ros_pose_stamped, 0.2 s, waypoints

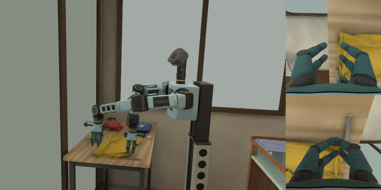R 381 103 843, 5 -1 -100, 15 99 0, 0, tips 19 -2 131, 19 7 133, -19 20 132, -19 6 127. L 605 136 907, 7 -1 -100, -15 -99 0, 30, tips 19 23 131, 19 -23 131, -19 -24 131, -19 23 131. Base. Camera 392 1498 1450, -5 -99 -16, -100 5 4
right_pose: {position: {x: 0.3812, y: 0.1030, z: 0.8427}, orientation: {x: 0.075, y: 0.997, z: -0.001, w: 0.024}}
right_gripper: {position: 0.0000}
right_thumb: {thumb_x: 0.0187, thumb_y: -0.0017, thumb_z: 0.1312}
right_index: {index_x: 0.0186, index_y: 0.0073, index_z: 0.1326}
right_middle: {middle_x: -0.0186, middle_y: 0.0201, middle_z: 0.1318}
right_ring: {ring_x: -0.0186, ring_y: 0.0060, ring_z: 0.1273}
left_pose: {position: {x: 0.6047, y: 0.1360, z: 0.9074}, orientation: {x: 0.997, y: -0.074, z: 0.035, w: 0.004}}
left_gripper: {position: 0.0304}
left_thumb: {thumb_x: 0.0188, thumb_y: 0.0235, thumb_z: 0.1313}
left_index: {index_x: 0.0186, index_y: -0.0231, index_z: 0.1307}
left_middle: {middle_x: -0.0186, middle_y: -0.0236, middle_z: 0.1312}
left_ring: {ring_x: -0.0186, ring_y: 0.0233, ring_z: 0.1310}
base: {forward: 0.0000, left: 0.0000, turn_left: 0.000}

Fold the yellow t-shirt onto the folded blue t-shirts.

right_pose: {position: {x: 0.3972, y: 0.0995, z: 0.8620}, orientation: {x: 0.075, y: 0.997, z: -0.003, w: 0.015}}
right_thumb: {thumb_x: 0.0189, thumb_y: 0.0248, thumb_z: 0.1132}
right_index: {index_x: 0.0186, index_y: -0.0315, index_z: 0.1020}
right_middle: {middle_x: -0.0186, middle_y: -0.0205, middle_z: 0.1071}
right_ring: {ring_x: -0.0186, ring_y: 0.0327, ring_z: 0.1045}
left_gripper: {position: 0.0305}
left_thumb: {thumb_x: 0.0188, thumb_y: 0.0234, thumb_z: 0.1314}
left_index: {index_x: 0.0186, index_y: -0.0240, index_z: 0.1311}
left_middle: {middle_x: -0.0186, middle_y: -0.0235, middle_z: 0.1312}
left_ring: {ring_x: -0.0186, ring_y: 0.0234, ring_z: 0.1309}
